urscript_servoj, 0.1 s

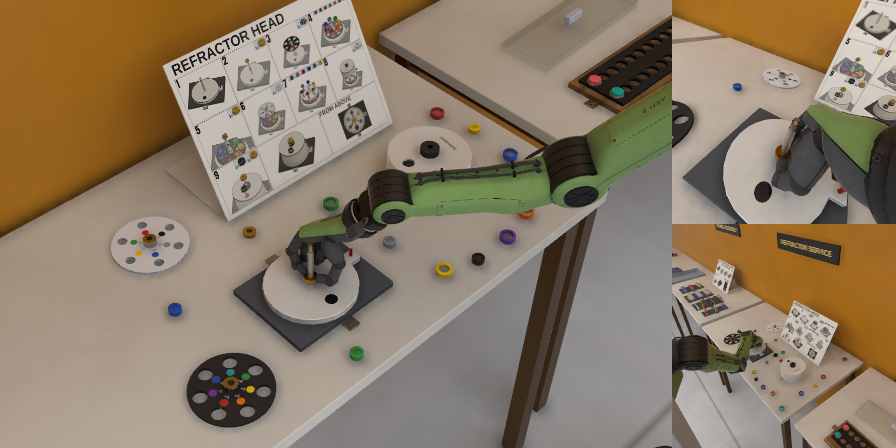R joints 33 15 54 -52 54, 674 -329 29, 23 26 -94, 63 -77 -6, 10, tips 18 29 106, 18 63 108, 6 45 66, -10 42 59. Torso joints 827. Base. Camera 916 793 1286, -17 -69 -70, -97 23 1
servoj([0.5758, 0.2624, 0.9492, -0.9034, 0.9427])
rq_move(230)
set_thumb([0.018, 0.029, 0.106])
set_index([0.018, 0.063, 0.108])
set_middle([0.006, 0.045, 0.066])
set_ring([-0.010, 0.042, 0.059])
set_torso([0.827])
set_base([0.000, 0.000, 0.0000])

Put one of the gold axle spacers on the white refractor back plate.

servoj([0.5802, 0.2599, 0.9159, -0.8731, 0.9409])
rq_move(239)
set_thumb([0.018, 0.031, 0.105])
set_index([0.019, 0.059, 0.106])
set_base([0.000, 0.000, 0.0004])
